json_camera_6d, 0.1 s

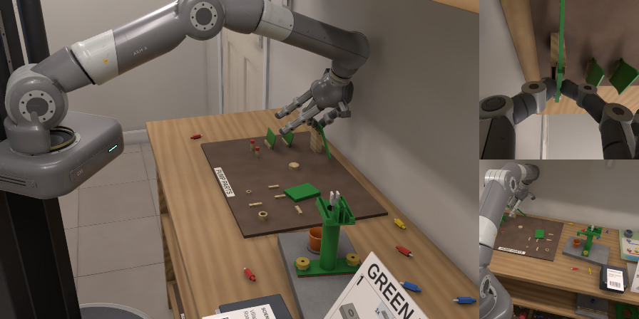R 230 -110 1463, -17 58 79, -96 7 -26, 2, tips 0 -14 175, 30 117 163, 0 11 177, -30 114 166. Camera 675, 0 -89 -46
{"arm": {"position": [0.230, -0.110, 1.463], "rotation": [0.204, 0.809, -0.551, -0.964, 0.068, -0.256], "gripper": 0.002, "thumb": [0.000, -0.014, 0.175], "index": [0.030, 0.117, 0.163], "middle": [0.000, 0.011, 0.177], "ring": [-0.030, 0.114, 0.166]}}

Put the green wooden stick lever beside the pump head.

{"arm": {"position": [0.230, -0.113, 1.462], "rotation": [0.204, 0.809, -0.551, -0.964, 0.068, -0.257], "gripper": 0.000, "thumb": [0.000, -0.012, 0.174], "index": [0.030, 0.112, 0.167], "middle": [0.000, 0.005, 0.175], "ring": [-0.030, 0.112, 0.167]}}
